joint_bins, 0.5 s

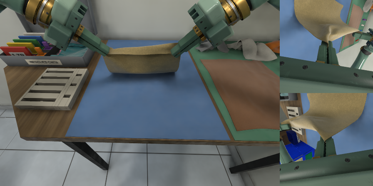R joints 116 43 -61 101 -99 96 19, 610 -103 127, 7 64 -76, 24 -76 -61, 2. L joints 111 45 -56 104 -98 91 30, 605 99 135, 12 -71 -69, -11 -70 70, 2. Torso joints 38. Base. Head 0 49. Camera 307 0 296, 66 0 -75, 0 -100 0

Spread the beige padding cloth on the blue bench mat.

99 145 132 167 142 120 149 0 96 149 134 176 133 110 159 1 128 128 128 128 128 128
